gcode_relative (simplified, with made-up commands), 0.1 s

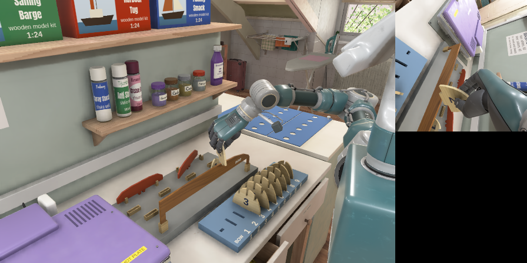R 456 -283 234, 36 -31 -88, 52 85 -8, 0, tips 16 39 123, 20 56 126, 4 53 125, -12 49 122, -28 59 109. Base. Camera 146 503 686, 41 -81 -42, -89 -45 0

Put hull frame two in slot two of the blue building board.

G91 G1 X-11.0 Y5.6 Z-4.4 A0.2 B-0.3 C4.3 S0.0
